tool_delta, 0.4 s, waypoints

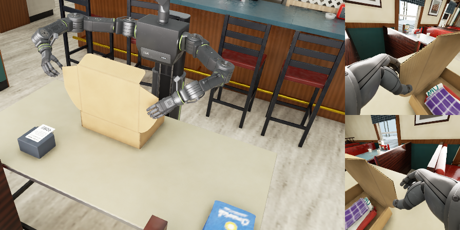R -489 725 1331, 69 71 -13, -18 0 -98, 40, tips 13 14 104, 17 66 105, 3 66 105, -11 66 102, -23 68 92. L -17 754 1108, -54 71 46, 65 0 76, 40, tips 13 -13 104, 18 -66 105, 3 -66 105, -10 -66 102, -23 -68 92. Base. Camera 1031, 5 58 82, 100 -9 0

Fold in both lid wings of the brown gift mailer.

R506511545500500500501t500500500i500500500m500500500r500500500l500501500 L501500499500500500500t500500500i500499500m500500500r500500500l500500500 B500500500
